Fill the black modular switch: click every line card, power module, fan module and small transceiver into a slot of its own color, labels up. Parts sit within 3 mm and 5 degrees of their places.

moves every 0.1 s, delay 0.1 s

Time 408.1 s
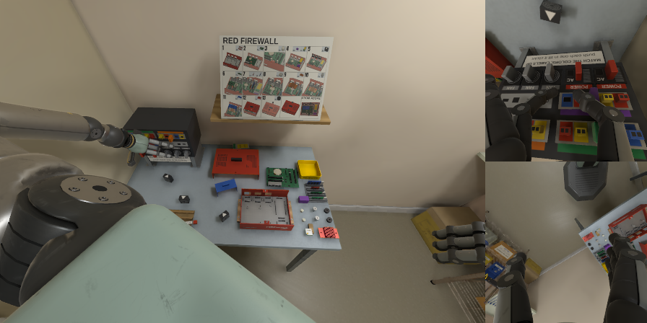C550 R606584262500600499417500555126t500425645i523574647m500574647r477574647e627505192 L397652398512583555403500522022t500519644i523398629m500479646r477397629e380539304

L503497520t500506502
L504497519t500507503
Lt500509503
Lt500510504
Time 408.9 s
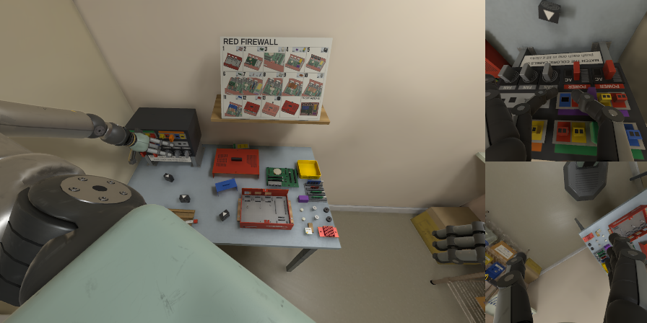C549 R606584263500600500417500555126t500425645i523574647m500574647r477574647e627505194 L397652400511583554402500521021t500518643i523398629m500479646r477397629e380540307

L502499479502505500500t500512504
L501501465499510502500
L503502463497518505500t500498499e498488489
L505503470496525507500t500493498
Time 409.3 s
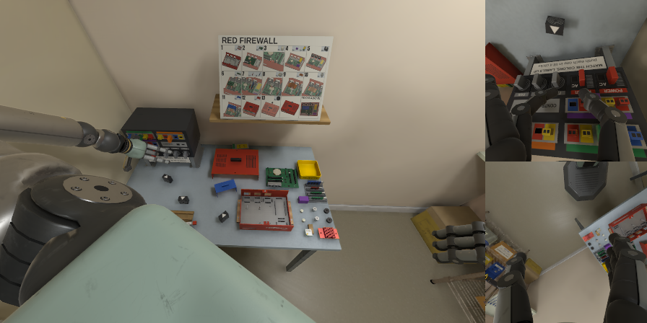C550 R606584262500600499417501555126t500425645i523574647m500574647r477574647e627505191 L398652388516583553405498531033t500530648i523398629m500479646r477397629e379534299

L508506475495530509500
L509507479493533510500t500495498
L510508481493534510500t500497499
L510508481493534509500
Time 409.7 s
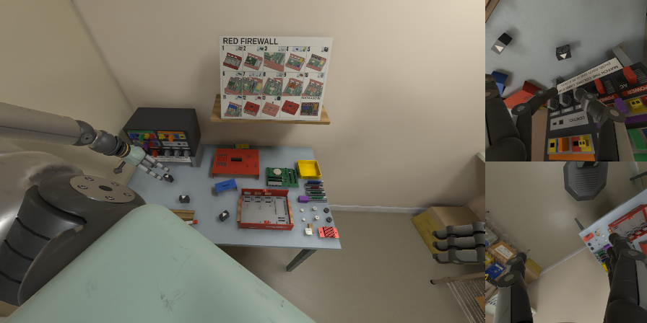C550 R606584262500600499417500555126t500425645i523574647m500574647r477574647e627505192 L402655379524590536430491570027t500524645i523397629m500479646r477397629e380532302

L510508478493534510500
L510507477493534510500
L510507477494534510500
L510508478495535509500
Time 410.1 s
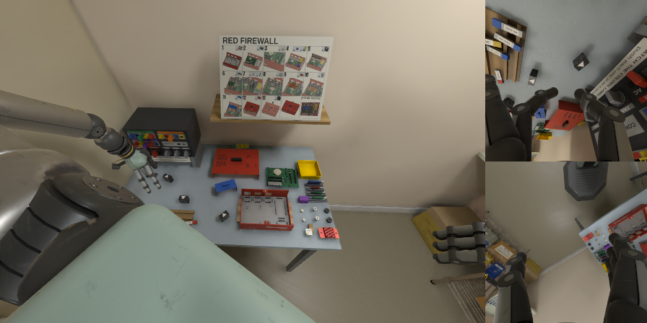C550 R606584262500600499417500555126t500425645i523574647m500574647r477574647e627505191 L406659369524596514474492596026t500523645i523397629m500479646r477397629e383531306

L511509477496535508500
L511508477497535507500
L511508477498535506500
L512509476498536505500e502511507
